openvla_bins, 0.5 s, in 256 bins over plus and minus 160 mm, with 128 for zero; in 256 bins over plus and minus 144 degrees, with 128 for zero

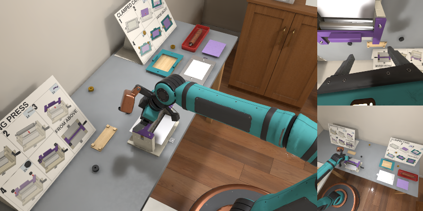R -70 45 1076, -49 43 76, -23 78 -59, 97. Camera 1795, -1 -67 -75

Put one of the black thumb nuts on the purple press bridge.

56 182 108 130 123 102 212
